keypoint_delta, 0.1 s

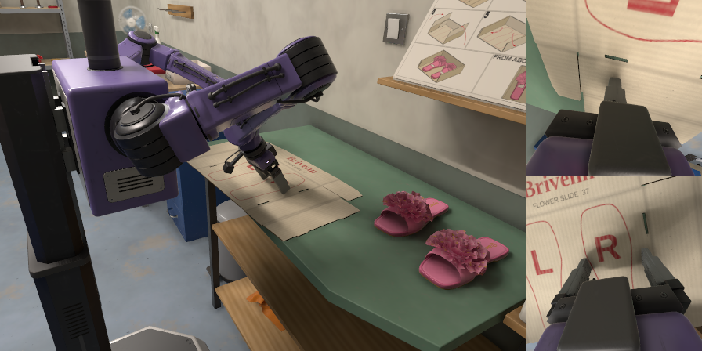R 40 495 983, 43 86 27, 53 0 -85, 94. L -65 499 1236, 16 98 11, -83 19 -52, 0. Base. Camera 1335, 1 44 90, 100 -2 0

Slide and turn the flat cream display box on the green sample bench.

R490505481501502499498502487 L498504483502499498502500496 B500500500
